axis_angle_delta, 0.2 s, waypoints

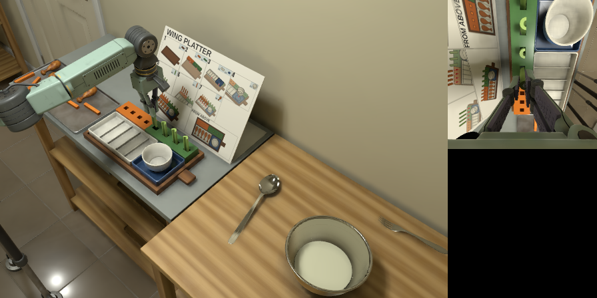R 635 -410 132, 0 0 -100, -100 -1 0, 9. Base. Camera 28 -1244 1035, 51 45 -74, 66 -75 0

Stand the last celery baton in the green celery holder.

position: 0.0 0.0 -0.3; rotation: -0.13 -0.11 0.99 0.3; gripper: 0.7
base: 0.0 0.0 0.0
